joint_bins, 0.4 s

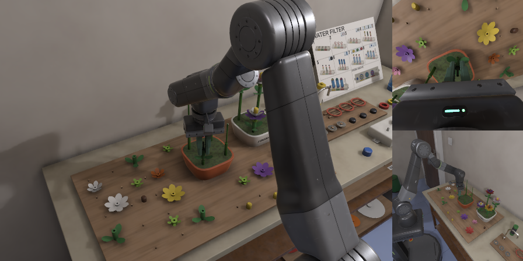R joints -23 39 85 0 56 22, 550 135 135, 0 0 -100, -1 100 0, 11. Torso joints 456. Base. Camera -200 301 794, 78 -15 -60, -19 -98 0

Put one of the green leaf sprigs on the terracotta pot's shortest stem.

128 131 130 127 124 129 52 128 128 128 128
